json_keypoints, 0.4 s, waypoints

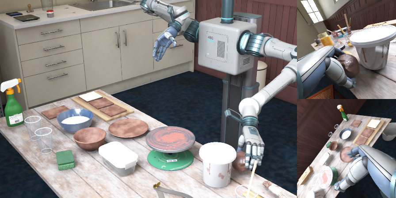R 480 -23 342, 57 70 -44, 45 -71 -54, 93, tips 15 -10 122, 21 103 119, 4 105 123, -13 105 119, -28 101 98. L 608 518 52, 42 0 -91, -52 -82 -24, 81, tips 14 -5 122, 21 -105 119, 3 -98 124, -12 -98 119, -28 -96 102. Camera 1660 1198 840, -61 -69 -40, -74 67 -3
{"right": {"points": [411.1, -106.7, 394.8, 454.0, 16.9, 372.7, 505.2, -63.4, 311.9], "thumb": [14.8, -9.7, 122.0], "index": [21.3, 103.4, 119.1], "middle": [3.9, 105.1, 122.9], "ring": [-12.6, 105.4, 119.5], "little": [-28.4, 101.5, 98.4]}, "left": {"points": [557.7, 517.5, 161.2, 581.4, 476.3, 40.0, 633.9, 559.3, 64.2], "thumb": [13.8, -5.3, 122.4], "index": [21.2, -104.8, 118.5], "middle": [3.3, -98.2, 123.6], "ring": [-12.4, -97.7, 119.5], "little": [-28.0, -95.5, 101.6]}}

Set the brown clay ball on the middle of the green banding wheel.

{"right": {"points": [409.1, -107.6, 395.4, 452.0, 16.0, 373.5, 503.3, -64.4, 312.7]}, "left": {"points": [538.3, 493.2, 255.2, 564.1, 456.9, 135.7, 611.0, 526.8, 156.0], "thumb": [15.3, -17.8, 121.8], "index": [20.6, -96.7, 121.0], "middle": [3.7, -97.4, 123.7], "ring": [-12.4, -97.9, 119.4], "little": [-28.0, -95.8, 101.7]}}
